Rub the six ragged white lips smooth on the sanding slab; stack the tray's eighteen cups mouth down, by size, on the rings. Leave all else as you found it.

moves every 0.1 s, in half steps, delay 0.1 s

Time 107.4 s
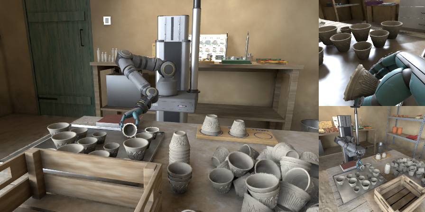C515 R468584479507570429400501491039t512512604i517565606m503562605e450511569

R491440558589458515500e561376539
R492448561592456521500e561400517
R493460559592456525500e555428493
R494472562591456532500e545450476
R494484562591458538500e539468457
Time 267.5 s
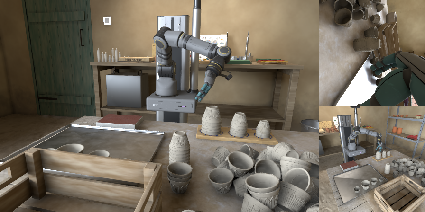C515 R541547474454588512473499404077t512494604i518584605m503584605e504485537

R369478444466564438500
R369492444461564443500
R370510447455562447500e422504540
R372526448451562449500
R375542451447562454500
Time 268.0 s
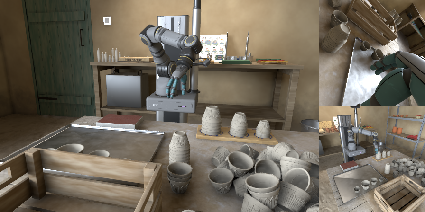C515 R517543462499600500434500425077t512494604i518584605m504584605e487483546

R378554453444560459500
R382568455443560465500
R384578454441560471500e463536493
R389588454438560476500e467552477
R391592455437558482500e468570462
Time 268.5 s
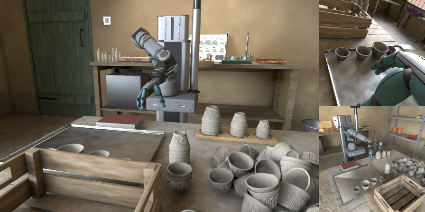C515 R493553451518590459409500459077t512494604i518584605m504584605e477487550

R397594456437556487500
R403592457439554492500
R417584461446546496500
R435570468455538500500
R461544481470524501500
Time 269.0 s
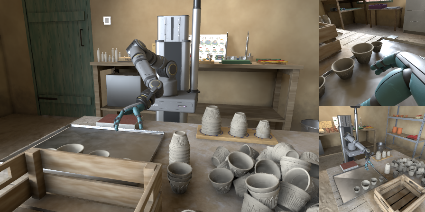C515 R472571441503564423400500497077t512494604i518584605m504584605e471503541

R480522490
hold
hold
hold
R500500500 B501500500
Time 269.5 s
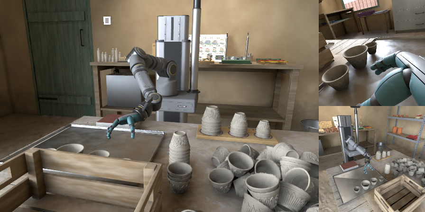C515 R467576438494553415400500507077t512494604i518584605m504584605e472510537

B509496500
B523491499
B537485498
B542484497
B537485498
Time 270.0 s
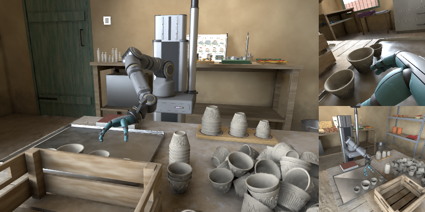C515 R460576429494553415400500507077t512494604i518584605m504584605e467510530

B524491499
hold
hold
hold
hold
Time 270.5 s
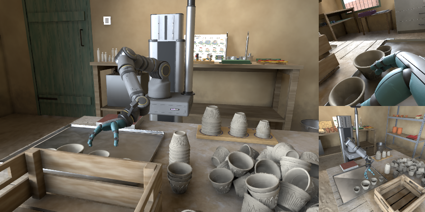C515 R455576421494553415400500508077t512494604i518584605m504584605e460510521

hold
hold
R497520483t500505500i500495500m500495500
R497538465
R495552451t500501500i500499500m499500500
R494548448t500506501i500497501m500499500
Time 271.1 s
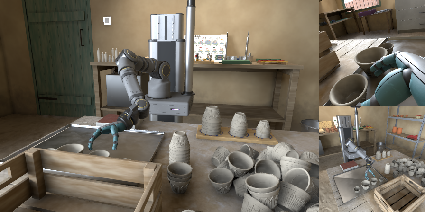C515 R455580418494553416400500508069t512499604i518580605m504580605e461513519

R494540453t500501500i500499500m500499500
R496530458
R498518472
hold
hold
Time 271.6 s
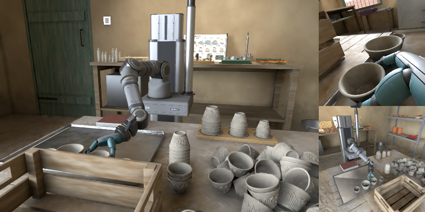C515 R454587410494553416400500508067t512500605i518579606m504580605e467523513

R500500500
R500500500
hold
Rt500505500i500496500m500495500
hold
Rt500505500i500496500m500495500
Rt500505500i500496500m500495500
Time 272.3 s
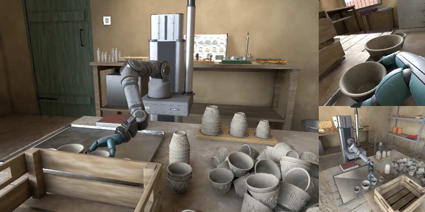C515 R454587409494553416400500508060t512504604i518576605m504576605e468524513

Rt500505500i500496500m500495500
Rt500504500i500496500m500495500
Rt500499500i500499500m500495500
Ri500501500m500495500
Rt501500500i501500500m500499500
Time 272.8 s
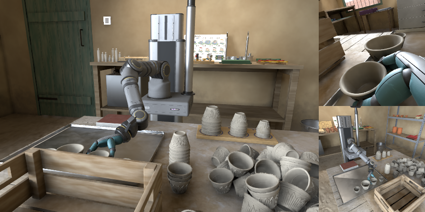C515 R454587409494553416400500508052t512506604i518572605m504569606e468524513

Rt501507500i500497500
Rt501513499i500493500m500498499
Rt501516499i499491500m500496499
R503490508504502500500t500514499m500495499
R509474522516502499500t500514499i500490499m500494499
R521462548535504497500
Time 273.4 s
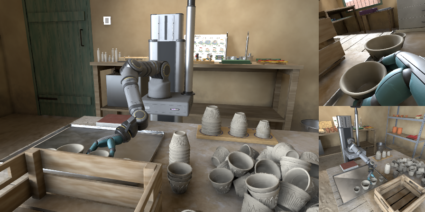C515 R454587410493553416400500508049t513509604i518572606m503569605e467523513

R536464576556506494500
R546472601573508492500e491430522
R557484615583508490500e497442519
R558490622588508488500e504458511
R562494622592508485500e510474503
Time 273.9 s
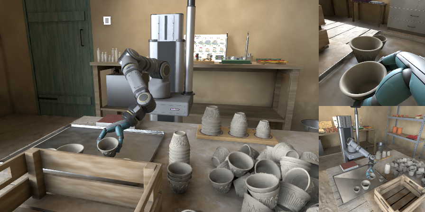C515 R460582425492580440401500513048t512508605i518571605m503568605e466511517

R561496621593508483500
R559498620591508483500
R554502612584508483500
R547508599574508485500t502515498
R538516577559506489500
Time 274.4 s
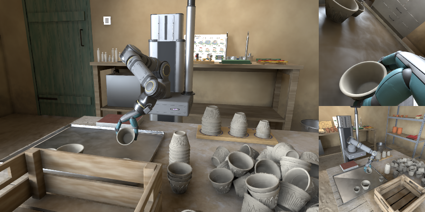C515 R472582450499600496402500518048t512508605i518571605m503568605e468507517

R527522554542504492500
R515520532525502494500
R507514517
R501506507505502498500
hold
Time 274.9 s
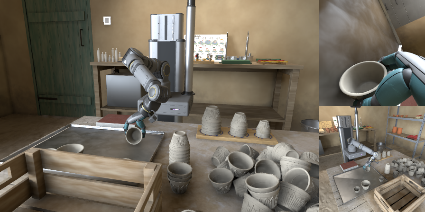C515 R477586462505597525402500521048t513509604i518571605m503568605e470511514

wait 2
R500498500
hold
Rt500507500i500495500m500497500
Rt499500500i500499500m500499500
Rt500499500i500501500m500501500
Rt500499500i500502500m500502500
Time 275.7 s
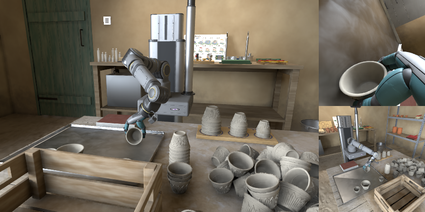C515 R477586463506597526402500521050t512507604i518571605m503568605e470511514

R499500502490500502500t500499500i500503500m500503500
R500498504473500505500t500498500i500503500m500503500
R501498507450500511500t500494500i500507500m500508500e466458537
R502496510429500516500i500504500
R503498513414500520500
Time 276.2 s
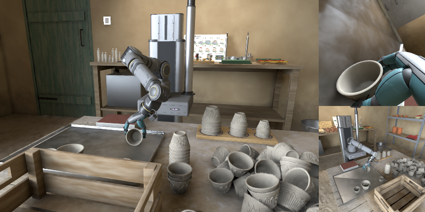C515 R477586463503599514402500521058t512504604i518576605m503573606e468508516

R505500513407500521500e476448544
R505504513405498520500e488464530
R505506513406498518500e496484513
R505508512414498516500e504502496
R505508509424500514500e508516484
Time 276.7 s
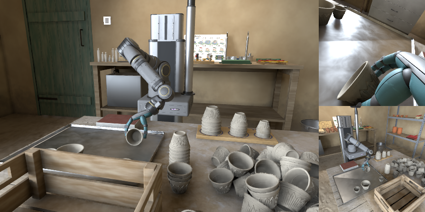C515 R477586463489588454402498521065t512500604i518578605m503578605e463499524

R504506506442500509500e507522481
hold
R502500501
hold
hold
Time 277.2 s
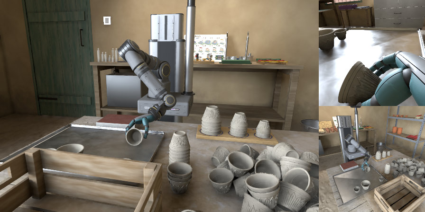C515 R478586463484565425402500521065t512500604i518578605m503578605e465502522

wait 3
R497500501
hold
R495500502
R497500501
hold
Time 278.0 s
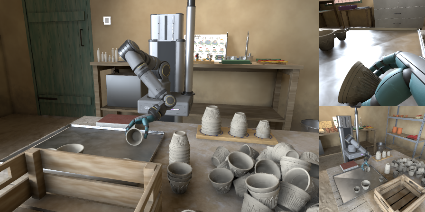C515 R478586463484564425402500521065t512500604i518578605m503578605e465502522

hold
Rt500503500i500497500m500497500
Rt500505500i500495500m500495500
Rt500505500i500494500
Rt500505500i500494500m500495500
Rt500505500i500495500m500495500
Rt500505500i500495500m500495500
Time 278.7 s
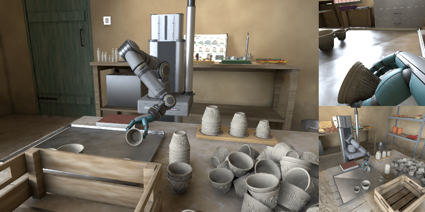C515 R478586463484564425402500521055t512505604i518572605m503573605e465502522

Rt500499500i499500500m500495500
Rt500499500m500495500
Rm500495500
Rt501504500i500498500m500499500
Rt501510500i500495500m500499499
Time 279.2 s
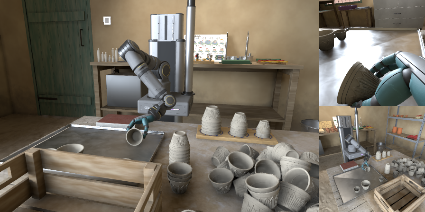C515 R478586463484564425402500521051t512505604i517571605m503566606e465502522

Rt501515500i500492500m500498499
R502496501t500515499i500491499m500496498
R513476506504492500500t500514499i500490499m500494499
R528452511512484499500
R554428522526468497500
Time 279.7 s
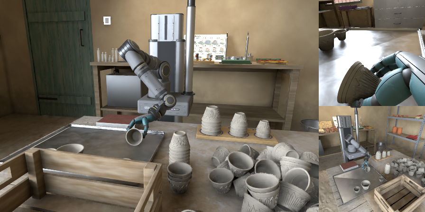C515 R478586464485565425402500520048t512508605i517569605m503567605e465501522

R579414530538454499500e511408568
R599410540548442502500e517406578
R610410543552436503500e519416579
R617414544554434509500e521430571
R621418544554432513500e519450552
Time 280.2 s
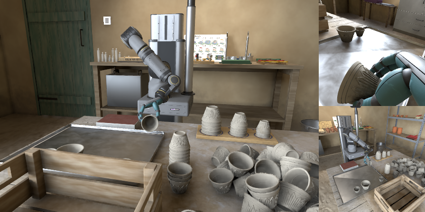C515 R494570470504581442400499491047t512508605i517569605m503566605e467484534

R624422543553430519500e520470528
R625426540553428524500
R628432534550428529500
R630438531548426533500
R633446525545426540500
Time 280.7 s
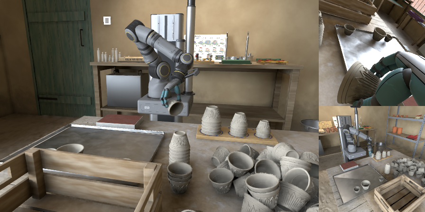C515 R518556480510597480416497445047t512508605i517569605m503566605e472477540

R632454521540426545500
R633464514536424549500e603514435
R632472509531424551500e612524435
R631484502526424555500e621534439
R630492499518424558500e629540450
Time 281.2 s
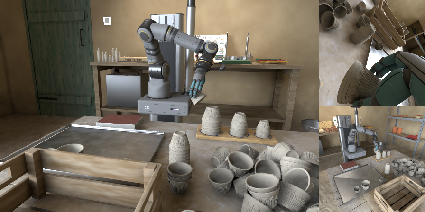C515 R544547484482598506455498411047t512508605i517569605m503566605e489478528

R630500495510422561500
R629508492506422561500
R628516489499422562500
R624524488492422561500
R619534490486426556500
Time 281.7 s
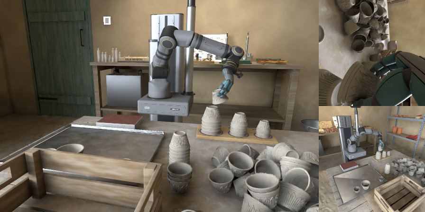C515 R568546483442582494508498400047t512508605i517569605m503566605e515487521

R607542490481430551500
R586552493483444539500
R560556496487458527500
R534544499493476514500
hold
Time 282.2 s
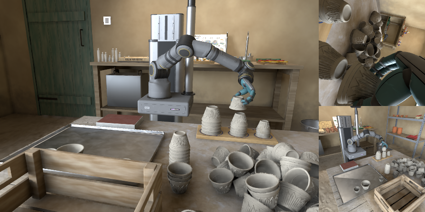C515 R588554480429557459550499413047t512508605i518569605m503566605e534497523

hold
R498500499498498499500
R498500499
R498498499
hold
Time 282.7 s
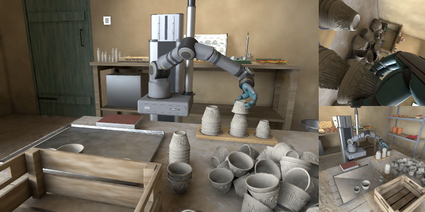C515 R590557480430554454554499416047t512508605i518569605m503566605e535499523

R498514499
R499544497503500499500
R499564497e512538486
R498564499t502514498
R500548500
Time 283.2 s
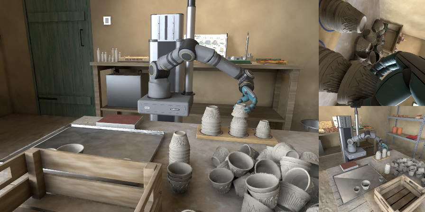C515 R590563479430554454554499416047t512508605i518569605m503566605e536501522

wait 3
R498502499
hold
Rt501511499i500493499m500496499
R497500501t500504500i500498500m500499500
R497498501501500498500t500499500i500501500m500501500
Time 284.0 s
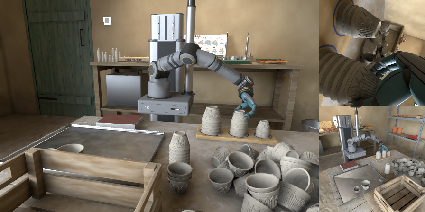C515 R590569479430555454554499416048t512507604i517569605m503566605e538505521

Ri500501500m500501500
R498492499t501498500i500502500m500502500
R496470498502504496500t501498500i500502500m500503500
R487442494504510493500t501495500i500506500m500507500
R459416475509522482500t500491500i500510500m500513500
R422402455515536470500t500487500i500514500m500516500
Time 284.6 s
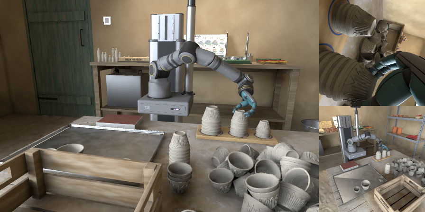C515 R590565479430556456553499415056t513504604i517573605m503570605e536503521

R388408434519550458500t500491500
R365422422518558451500e377446482
R352440416514560449500
R345454412510560447500
R340462412505560445500
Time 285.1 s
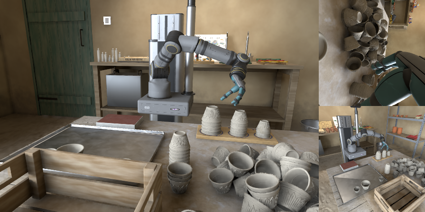C515 R570549468439578484523499403081t513492604i517587605m503586605e516491518

R339470411501562445500
R336476417494562444500e380486517
R335480419490562444500
R333484427485562444500
R333488431481564444500
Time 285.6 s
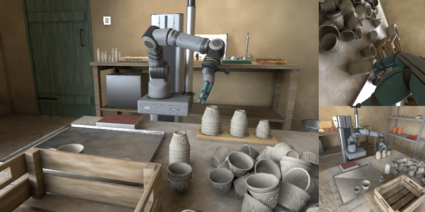C515 R539544451472596504481498402081t513492604i517587605m503586605e491486520

R332492437475564447500
R333496445472566448500
R332502451466566452500e419504547
R333506458460566454500e425506548
R334512465454566457500e433506550
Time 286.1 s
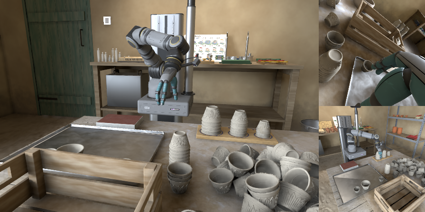C515 R507543438509599492439499421081t513492604i517587605m503586605e472486528

R338516471452568461500e443506548
R339522479448568465500e453506541
R341526484443568470500e459510533
R343534487440568477500e463520522
R347540489438568481500e463536506
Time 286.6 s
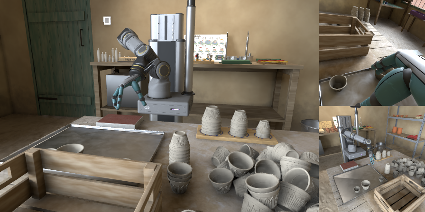C515 R478545431522588457412499453081t513492604i517587605m503586605e461487537

R351552489437568487500e463556489
R355566491439566492500e462576472
R368586491443560499500e468598457
R385604490450554502500e477612446
R419610493462540504500e487610449
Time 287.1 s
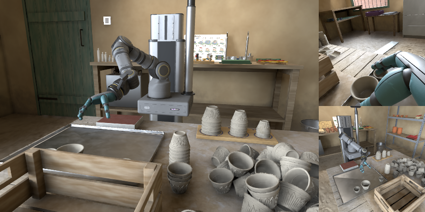C515 R447554427501560420400500498081t513492604i517587605m503586605e453499535

R449602495476526504500
R477570497
R491538500495506502500
hold
hold
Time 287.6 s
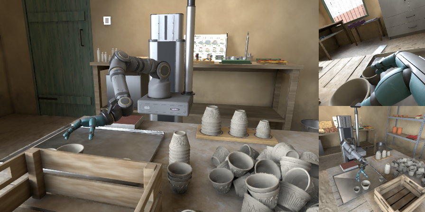C515 R432573426481541411402500521081t513492604i517587605m503586605e452515528

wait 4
R501498498
hold
hold
hold
R496524485
R493550470
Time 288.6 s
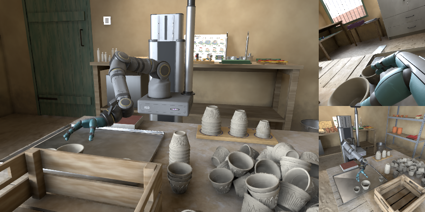C515 R433573426481541411402500521081t513492604i517587605m503586605e452515527

R489564454
R488562447499500502500
R489548450
R491536455
R493520470
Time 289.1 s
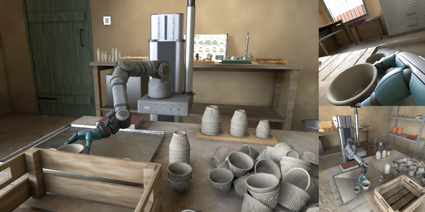C515 R431583419481541411402500521081t513492604i517587605m503586605e457526521

hold
hold
hold
hold
Rt500504501i501498501m501498500
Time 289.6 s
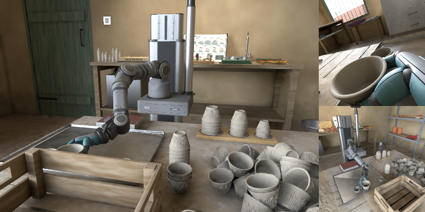C515 R430586414480541411402500521081t513492604i517587605m503586605e460530518

Rt500506501i501496501m501496500
Rt500506500i500496500m500496500
Rt500503500i500502500m500495500
Rt500497500m500495500
Rm500495500
Rm500495500
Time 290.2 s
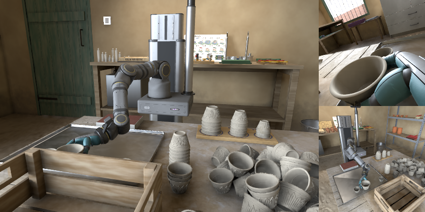C515 R430586414480541411402500521075t513495605i518587605m504579605e460530518

Rm500495500
Rm500495500
Rm500495500
Rt500502501i500497501m500499500
Rt500508502i500493502m500499500
Rt500513502i500490502m500497499
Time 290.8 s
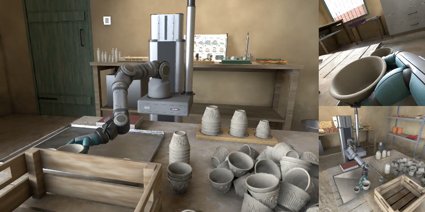C515 R430586414480541411402499521074t513494605i518586605m504573606e460530518

Rt500514502i500491502m500495499
R501496503501500498500
R505482512511500496500m500494499
R514466527523500494500i500493501
R524460550545500491500t501509501
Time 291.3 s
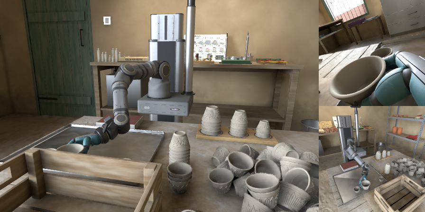C515 R430586414481542411402500521066t512500606i518582606m503573605e459529518

R537466570563500486500e477416533
R547476586578500483500e484420532
R551484595585500482500e492436525
R557488597590498480500
R557490597590498480500
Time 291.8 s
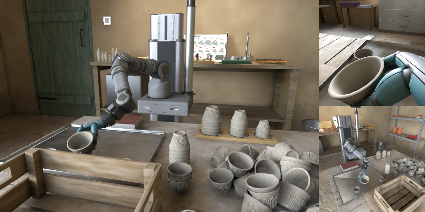C515 R437581428485574435402500522064t512500606i518579607m503573605e456514524

R555492596591498478500
R554496594588498479500
R549502582579500481500
R542508568565500485500
R529516550547500490500
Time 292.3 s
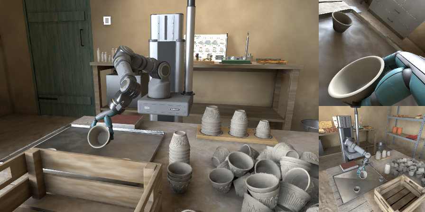C515 R448581448497599488402500520064t513500606i518579607m503572605e458509523

R519520534532500494500
R509518518518500495500
hold
R501502503
R500500500503500499500
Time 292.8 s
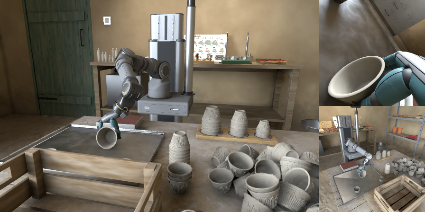C515 R452584456502599511402500520064t513500606i518579607m503572605e461511520

hold
R500500500
R500500500500500500500
hold
Rt500507501i500497500m500496500
Rt500502500i500499500m500499500
Rt500499500i500501500m500501500
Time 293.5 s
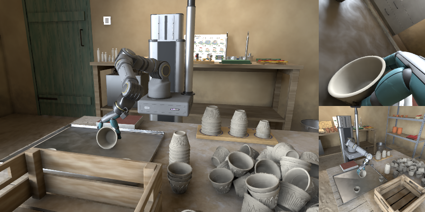C515 R452584456502599512402500520064t513500606i518579606m503573605e461511520

Rt500499500i500502500m500501500
R499500502495500502500t500498500i500502500m500502500
R501500503478500505500t500498500i500502500m500503500e480484523
R500498504457500510500t500498500i500502500m500503500
R500500509430500515500e456456563
R504502511411500518500e456452572
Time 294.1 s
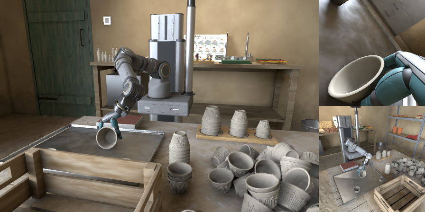C515 R452584456500600503402499520073t513495605i518584606m503576605e459509523

R505504513398500521500e461464566
R507508512396500520500t500499500m500503500e470484548
R508510511406500518500i500501500m500509500e479504525
R509510509421498515500t500499500m500509500e485520508
R507506504447498507500t500499500i500502500
